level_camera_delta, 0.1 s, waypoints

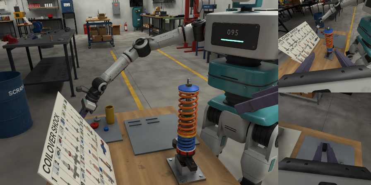R -359 578 1004, -55 81 -20, -33 0 94, 17. L 278 247 522, -55 57 61, 74 0 67, 88. Base. Camera 1357, -2 37 93, 100 4 0

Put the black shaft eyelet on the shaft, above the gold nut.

R532430487500499500492 L500501500500501500500 B500500500
